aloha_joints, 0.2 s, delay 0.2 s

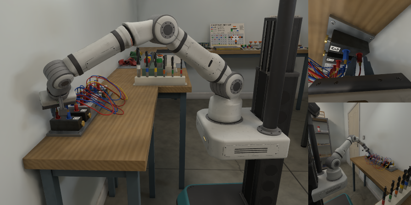R joints -26 48 66 -44 69 103, 742 167 84, 32 -56 -76, 87 50 -1, 19. Torso joints 362. Base. Camera 397 1028 411, -2 -94 -33, -100 3 -2
[-0.448, 0.839, 1.152, -0.766, 1.211, 1.797, 0.17, 0.362, 0.000, 0.000, 0.000]

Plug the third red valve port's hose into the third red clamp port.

[-0.523, 0.762, 1.118, -0.732, 1.340, 1.772, 0.17, 0.362, 0.000, 0.000, 0.000]
